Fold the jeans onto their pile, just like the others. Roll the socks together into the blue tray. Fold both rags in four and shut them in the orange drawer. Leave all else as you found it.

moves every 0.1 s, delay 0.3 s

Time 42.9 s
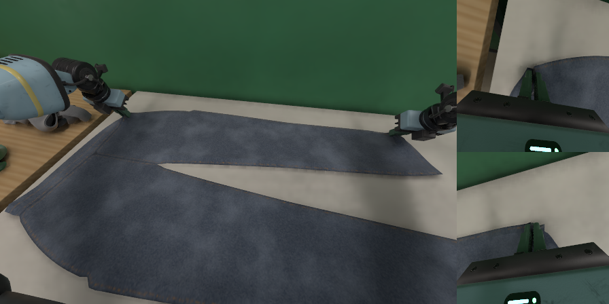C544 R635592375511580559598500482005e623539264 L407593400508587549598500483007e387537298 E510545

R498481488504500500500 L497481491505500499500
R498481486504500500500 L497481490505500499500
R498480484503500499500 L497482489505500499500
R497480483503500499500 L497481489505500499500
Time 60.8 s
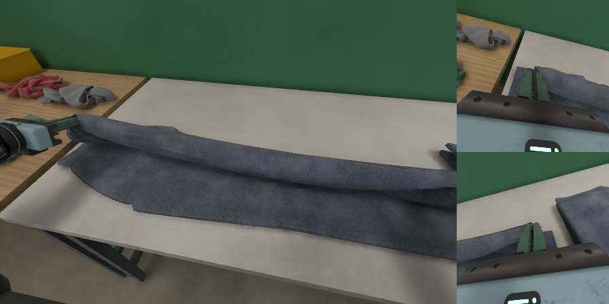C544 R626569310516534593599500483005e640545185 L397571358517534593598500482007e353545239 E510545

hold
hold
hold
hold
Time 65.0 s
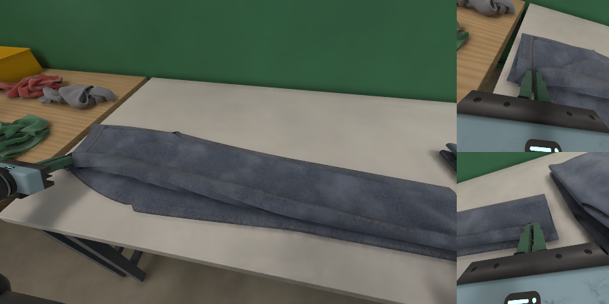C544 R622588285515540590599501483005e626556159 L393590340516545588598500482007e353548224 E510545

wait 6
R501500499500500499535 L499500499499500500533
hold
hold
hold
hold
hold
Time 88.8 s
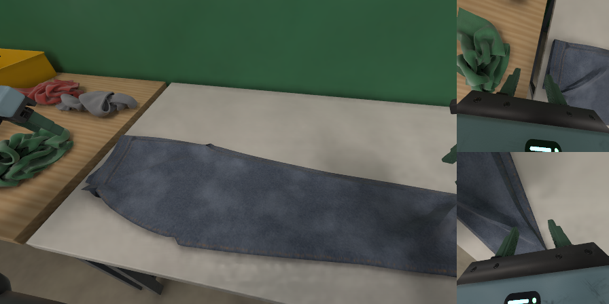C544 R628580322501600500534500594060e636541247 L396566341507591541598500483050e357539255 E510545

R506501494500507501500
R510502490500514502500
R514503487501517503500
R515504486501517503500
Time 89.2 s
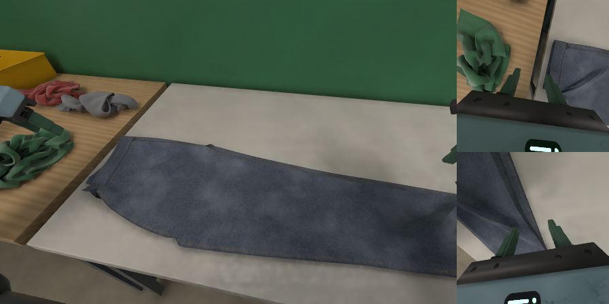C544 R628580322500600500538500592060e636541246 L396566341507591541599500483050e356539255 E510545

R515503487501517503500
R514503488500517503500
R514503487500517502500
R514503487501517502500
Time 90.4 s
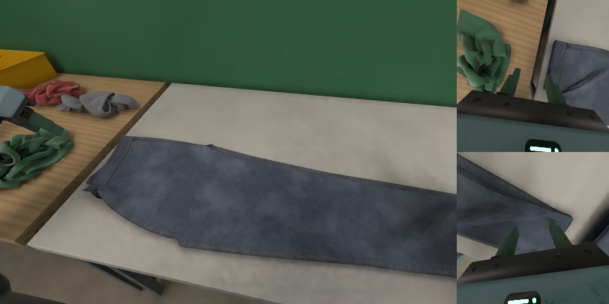C544 R647584305490599507591507540060e643543225 L396566341507591541599500483050e356539255 E510545

R514503487500516502500
R514503487501517502500
R515503487501517503500
R515503488501517503500
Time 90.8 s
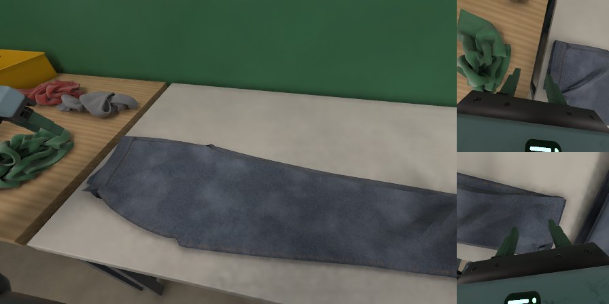C544 R653585300488599511598510517060e644543219 L396566341507591541599500483050e356539255 E510545

R515503488500517502500
R514503488500516502500
R509502492501510502500
hold
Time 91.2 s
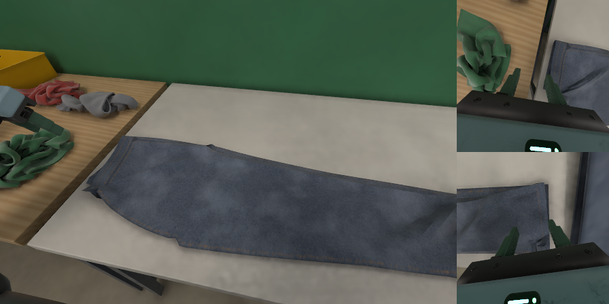C544 R660587294487598515599514491060e644542212 L396566341507591541599500483050e356539255 E510545

hold
hold
hold
R500505499500500500503
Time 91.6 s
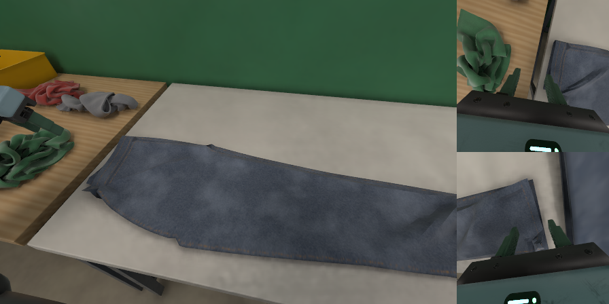C544 R662587292487598517597516483060e644542210 L396566341507591541599500483050e356539255 E510545

R500509499
R500512499499500500495
R500512499500500500494
R499512498
R500512498
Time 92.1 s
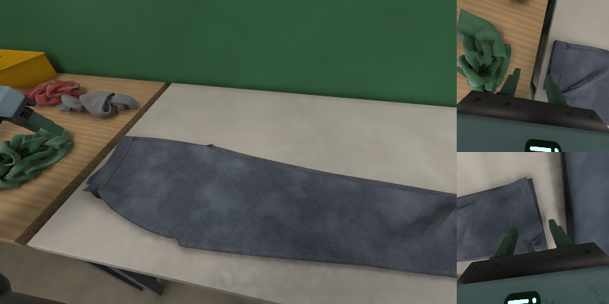C544 R662591292487598517597516483060e644543210 L396566341507591541599500483050e356539255 E510545

R500511498
R500511498
R500507499
R500504500499500500503
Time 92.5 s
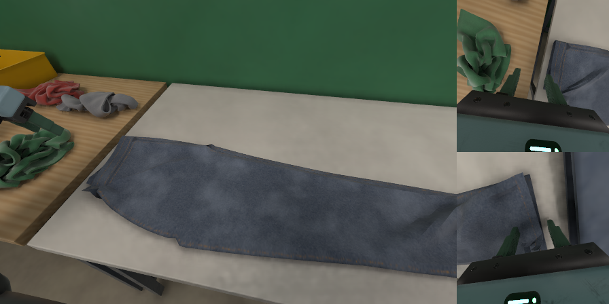C544 R662596291487598517597516483057e644543209 L396566341507591541599500483050e356539255 E510545

R500504500499500500503
R501504499500500500497
hold
hold
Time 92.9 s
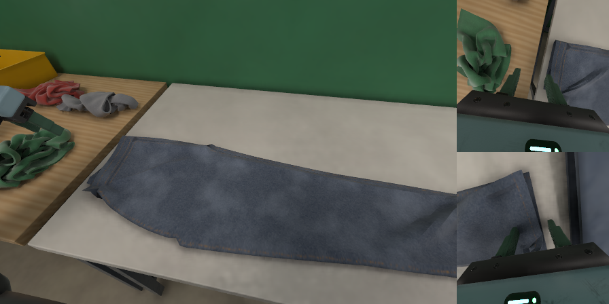C544 R662597291488598516597515483060e644543209 L396566341507591541599500483050e357539255 E510545

R500503500
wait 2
R499503500500500501494
R497503500
R496502501500500501494
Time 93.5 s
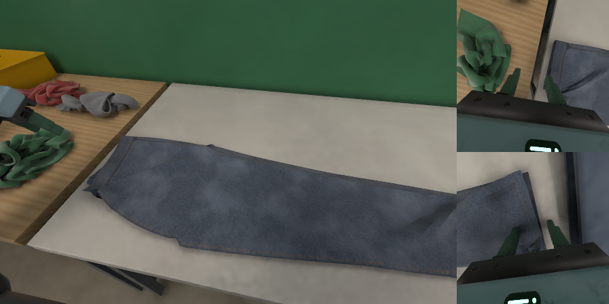C544 R662597291488598517597515483056e644543208 L396566341507591541599500483050e357539255 E510545

R494502501
R494502502500500501494
R494502502
R495501502500500501494
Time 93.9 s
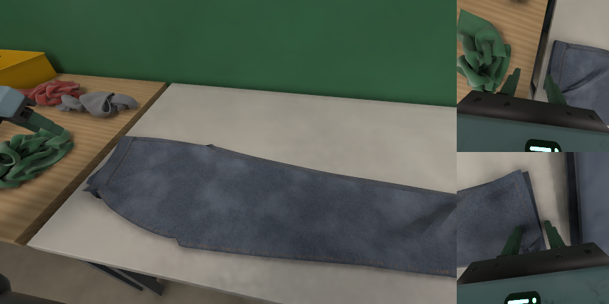C544 R661597291488598517597515483046e644543208 L396566341507591541599500483050e356539255 E510545

R495501502
R496500501500500501494
R496500501
R496500501500500500494
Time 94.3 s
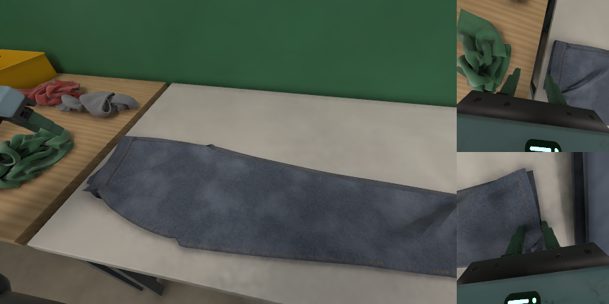C544 R659597292488598516597515483035e644543208 L396566341507591541599500483050e356539255 E510545

R496500501
R497500501500500500494
R497500501
R497500501500500501494
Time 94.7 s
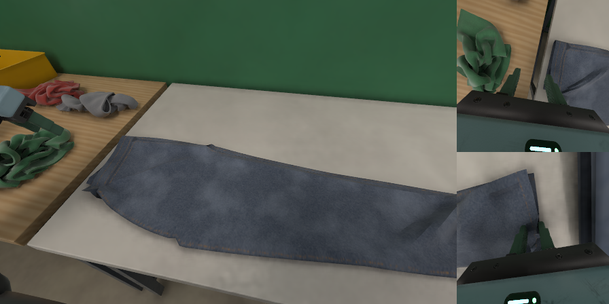C544 R658597292488598516597515483024e644543208 L396566341507591541599500483050e356539255 E510545

R497500501
R498500500500500500497
hold
hold
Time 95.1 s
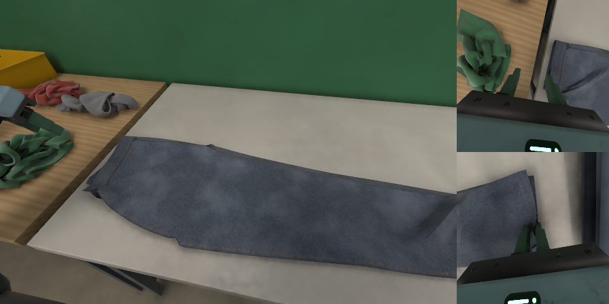C544 R657597292487598516597516482012e644543208 L396566341507591541599500483050e356539255 E510545

R499501500500500500497
hold
R501503500500500500497
hold
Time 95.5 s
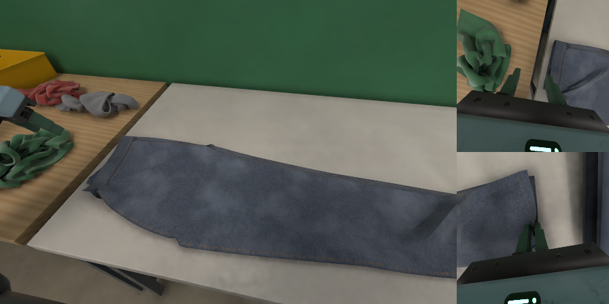C544 R656596292487598517597516483006e644543208 L396566341507591541599500483050e357539255 E510545

hold
hold
R496496501499500499500
R492488502499500498504
R489483502
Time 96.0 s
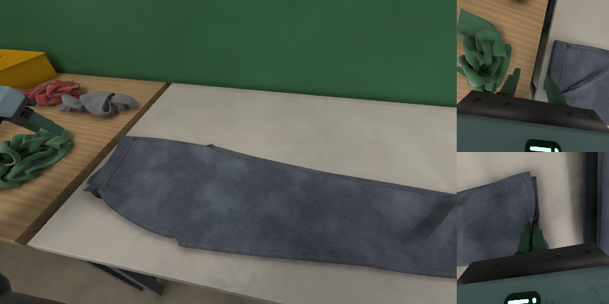C544 R656596292487598517597516483004e644543208 L396566341507591541599500483050e357539255 E510545

R489480502500500499500
R489480502500500498500
R489481503
R489481503499500499500
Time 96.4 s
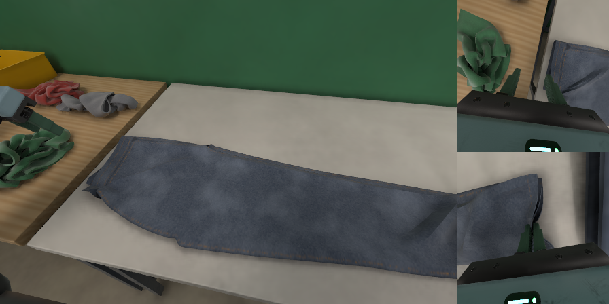C544 R653590293489598516598514483004e644542208 L396566341507591541599500483050e356539255 E510545

R489481503499500499500
R489480503500500498500
R490482502
R494489501
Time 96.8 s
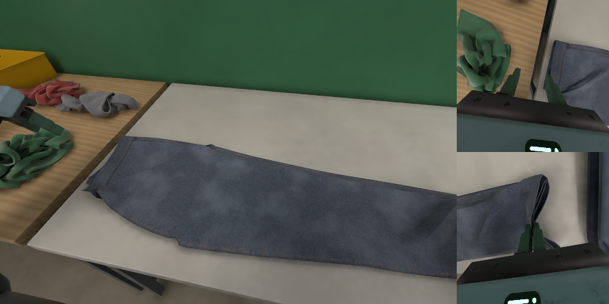C544 R648582294492598515598511482004e644542209 L396566341507591541599500483050e356539255 E510545

hold
hold
R500500500
hold
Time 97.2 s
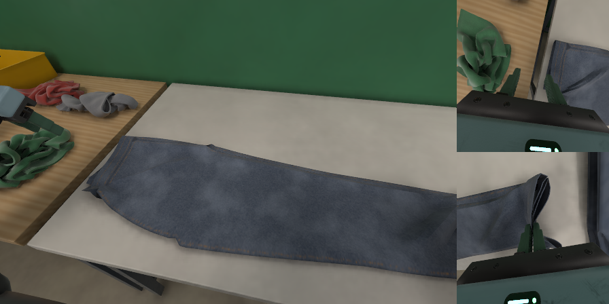C544 R645576294493599516598509482004e644541210 L396566341507591541599500483050e356539255 E510545

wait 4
R497497501500500499500
R485483503499500498500e500495507 Le500500501
R473469506499500497500e499493515
R466462507499499496500e499493521
R464464507499499496500e499493523
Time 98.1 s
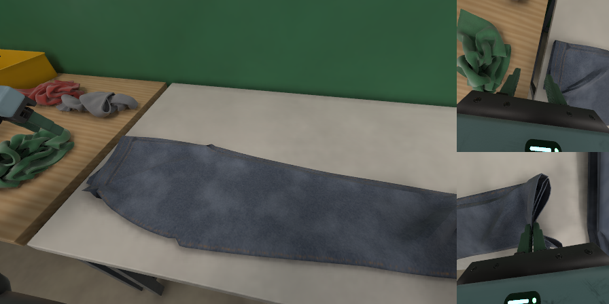C544 R644575295494599516598509482004e644540212 L396566341507591541599500483050e356539255 E510545

R464467507499500497500e497492526
R464471507499500497500e494491527
R463476507499500496500e494490528
R463480507499500496500e493490527
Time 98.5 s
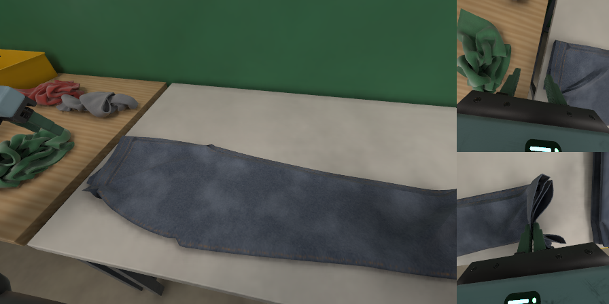C544 R629560297500599515598502483004e643537221 L396566341507591541599500483050e356539255 E510545

R462483507499500496500e492486525
R461486507499500496500e490481525
R461487508499500496500e488476524
R460489508499499496500e486473523
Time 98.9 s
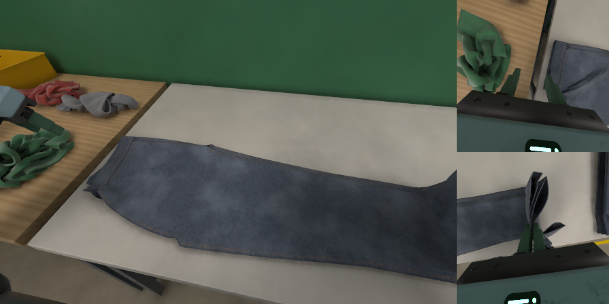C544 R614550300506599513598496482004e640532233 L396566341507591541599500483050e356539255 E510545

R459490508499500496500e484471522
R459491507499500496500e481474525
R460494507499500496500e479481528
R460497508499500496500e477484529
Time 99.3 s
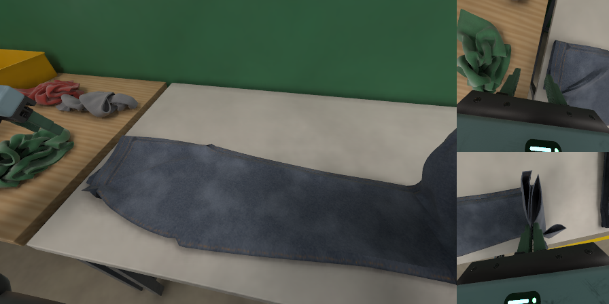C544 R597545303513598512598489483004e634521243 L396566341507591541599500483050e356539255 E510545

R459502508499500496500e475484528
R458506507500499495500e473481525
R457512507500499495500e472484525
R457518507499500496500e469490528
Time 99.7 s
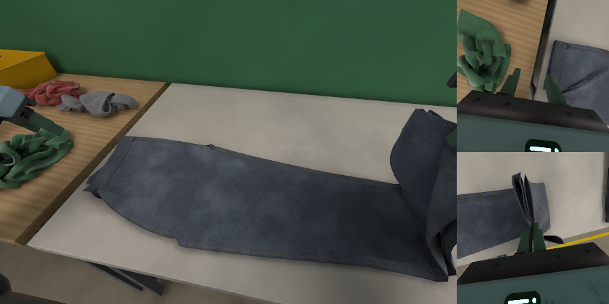C544 R579543306519598510597483483004e624513255 L396566341507591541599500483050e356539255 E510545

R458523508499500496500
R460525507499500496500
R462526506499500496500
R465525506499500496500
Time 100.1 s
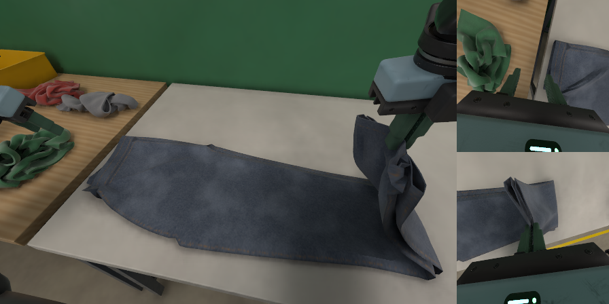C544 R561549309526596509595476483004e611508267 L396566341507591541599500483050e356539255 E510545

R468524506500500496500e466496518
R470523505500500496500e467493514
R472523505500500497500e469499514
R473525505499499497500
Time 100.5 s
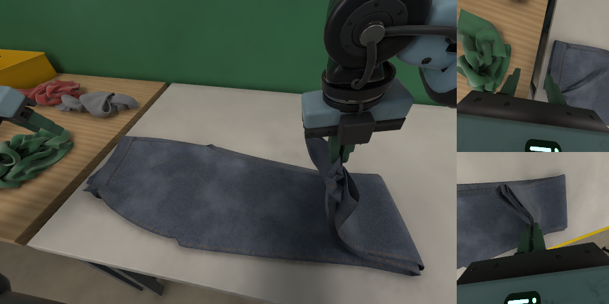C544 R545560312532594508594469483004e597509277 L396566341507591541599500483050e356539255 E510545

R475525504499499497500
R476526504500500497500
R477526504500500497500
R479527503500500497500
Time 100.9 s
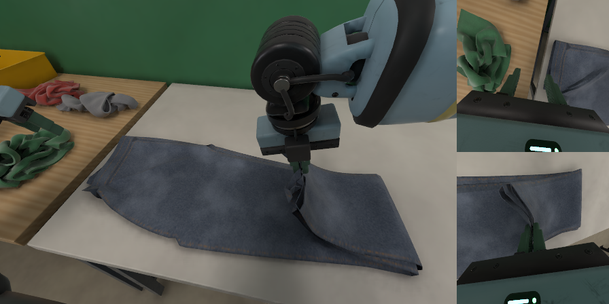C544 R533570314537592507592464484004e583511284 L396566341507591541599500483050e356539255 E510545

R481528503500500497500
R484526503499500497500
R491516502
R497505501
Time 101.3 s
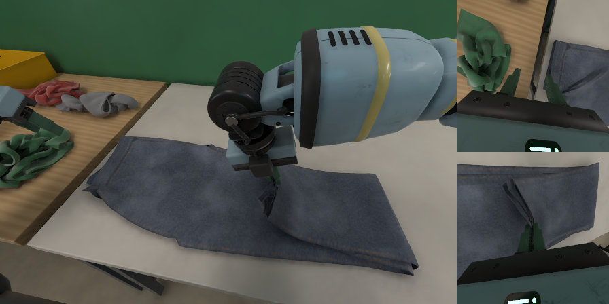C544 R524582316542591507590460484004e572518289 L396566341507591541599500483050e356539255 E510545

hold
R500500499
hold
hold
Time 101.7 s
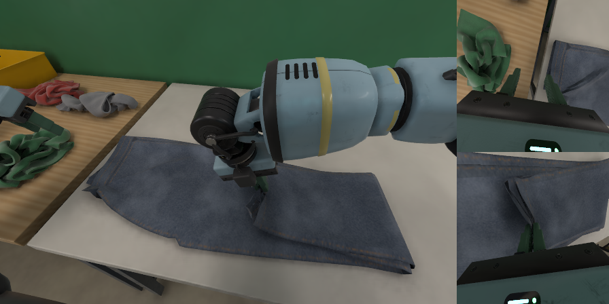C544 R520588317543590506589458484004e568521290 L396566341507591541599500483050e356539255 E510545

hold
R497504501
R494507501
R492507501
R493505501501500500521
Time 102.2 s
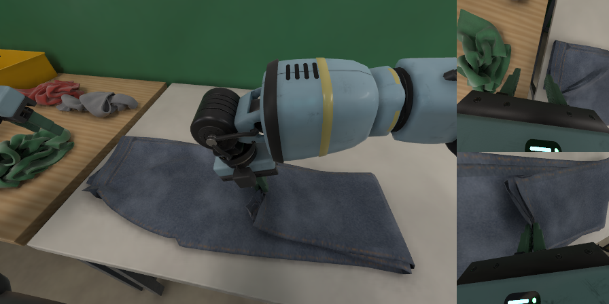C544 R520588316543590506589458484004e568521290 L396566341507591541599500483050e356539255 E510545

R493503501
R494501501500500500540
R494500502500500500526
R494499502500500500517
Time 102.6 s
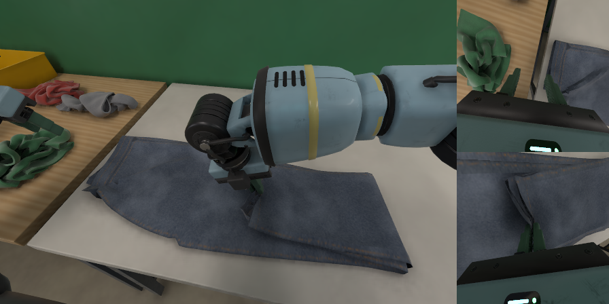C544 R517591317543590507589458484016e565523290 L396566341507591541599500483050e356539255 E510545

R493493501
R493485501500499500505
R494478501
R496473501500500500505
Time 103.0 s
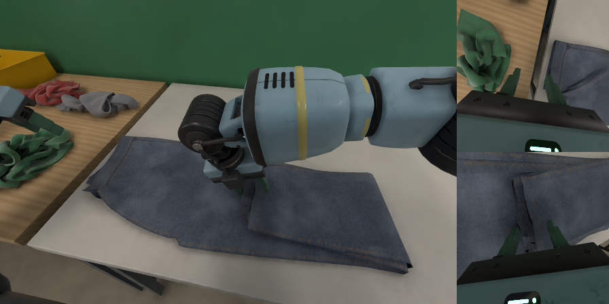C544 R515590317544590506589458484055e562523291 L396566341507591541599500483050e356539255 E510545

R502472500500500503500
R510473499501500506505
R520473497502501508500
R527472495501501508505
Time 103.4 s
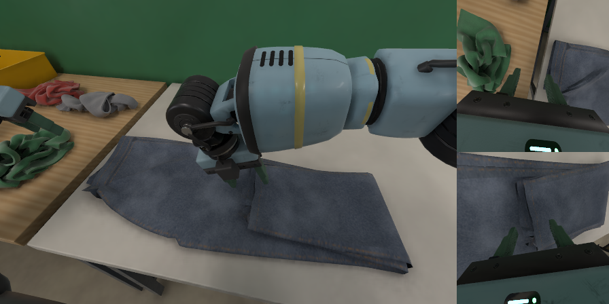C544 R513581318543590507590458485065e563517289 L396566341507591541599500483050e356539255 E510545

R534474494501500507500
R538476494501500507505e548487482
R539480493501500507500
R538484493501500507503
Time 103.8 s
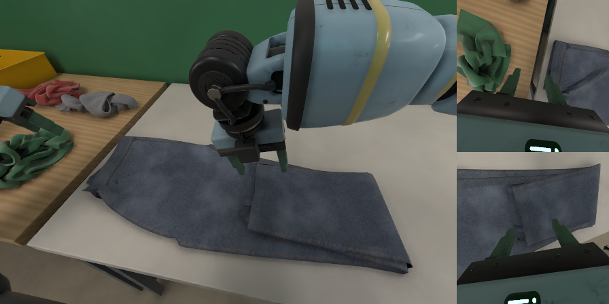C544 R522569316533594508594469483075e580511285 L396566341507591541598500483050e356539255 E510545

R537490493501500508500
R536493494501500508504
R536494494501500508500
R537494493501501508503
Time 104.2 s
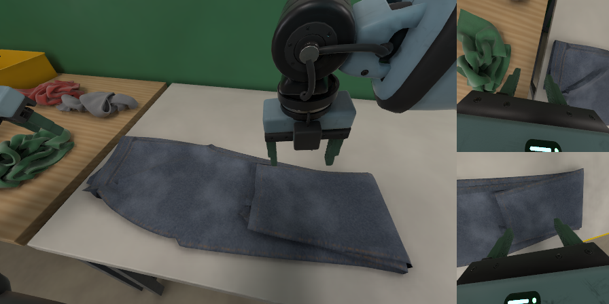C544 R538561313522597511596480483083e600510276 L396566341507591541598500483050e356539255 E510545

R539495493501501508500
R540496493502500508503
R541497492502500508500e535511462
R543497492501500508504
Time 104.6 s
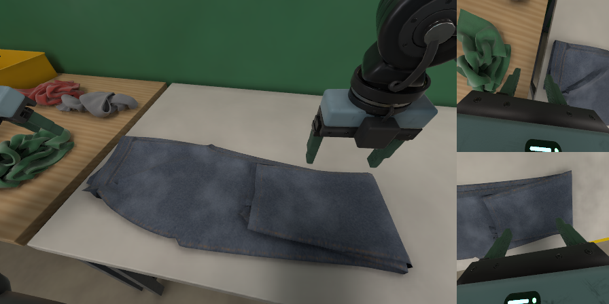C544 R554558310510599512598492483090e618514264 L396566341507591541598500483050e356539255 E510545

R544496492501500509500
R545498492501500509503
R547499492502500508500
R544499492501501507500
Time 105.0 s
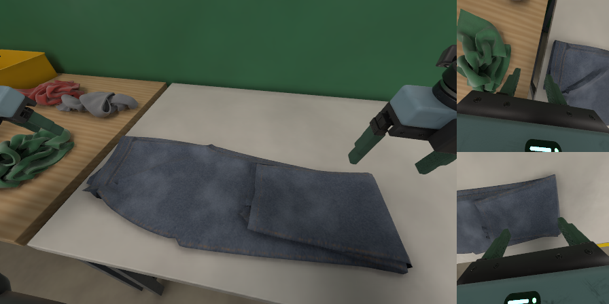C544 R572557307497599515598505483097e632521247 L396566341507591541598500483050e356539255 E510545

R527499495501501504500
R509500498500500501500
hold
R500500501
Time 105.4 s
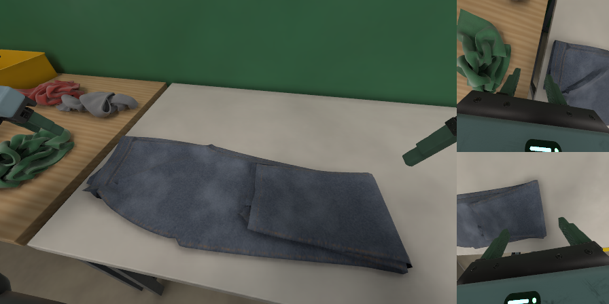C544 R591556304486598517597517483100e639527233 L396566341507591541598500483050e356539255 E510545

hold
hold
B500497500
B500493500
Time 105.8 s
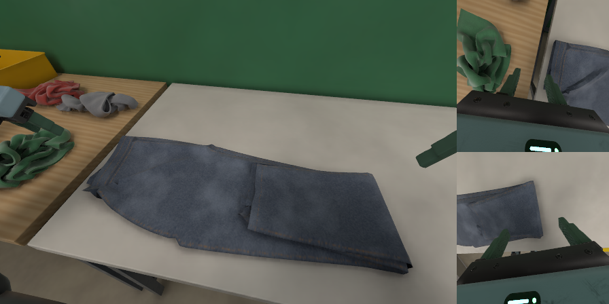C544 R592556304485598517597517483100e640527233 L396566341507591541599500483050e356539255 E510545

B500488500
B500482500
B500477500
B500473500
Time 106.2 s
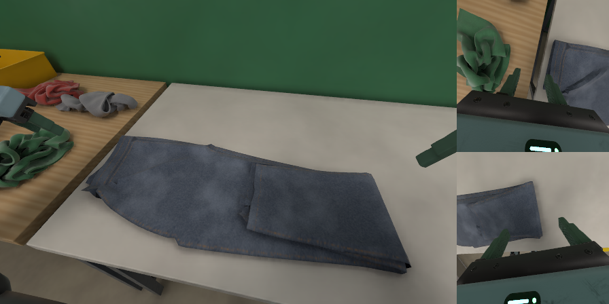C544 R592556304486598517597517483100e641527232 L397566341507591541598500483050e358539255 E510545

B500470500
B500468500
B500466500
B500464500
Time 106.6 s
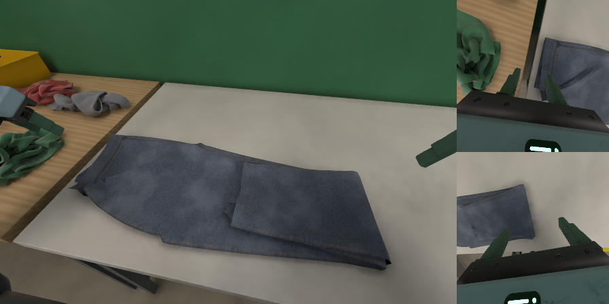C544 R592556304486598517597517483100e641527232 L396566341507591541598500483050e358539255 E510545

B500462499
B500462499
B500464500
B500466500
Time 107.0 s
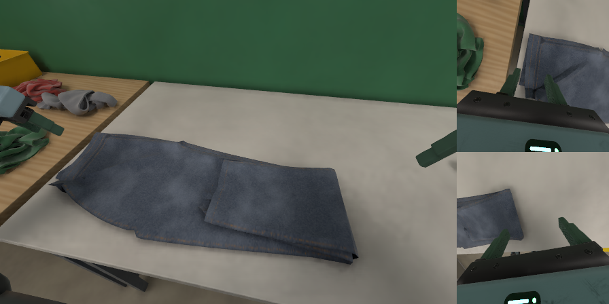C544 R592556304486598517597517483100e642527232 L396566341507591541598500483050e359539255 E510545

B500468500
B500470500
B500473500
B500478500
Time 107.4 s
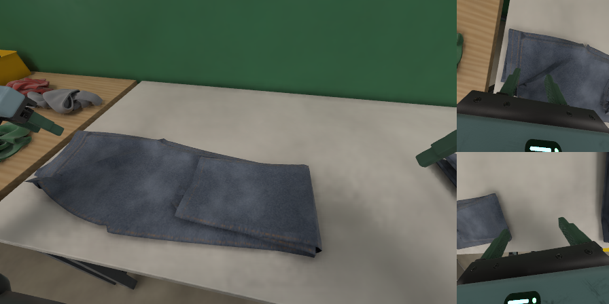C544 R592556304486598517597517483100e641527232 L396566341507591541599500483050e358539255 E510545

B500483500
B500487500
B500492500
hold
